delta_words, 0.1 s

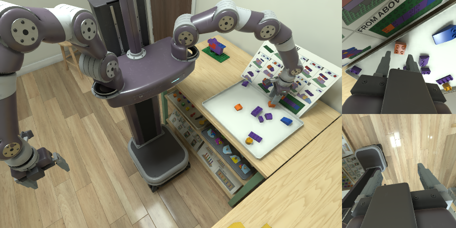R -417 630 220, 0 100 0, -83 0 -55, 94. L 553 806 703, -1 100 1, -13 1 -99, 43. Base. Camera 866, -1 80 60, 100 2 0

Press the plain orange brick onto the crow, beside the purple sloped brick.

R right 0 tipaway 0 L right 1 down 2 near 2 tipaway 0 B500500500
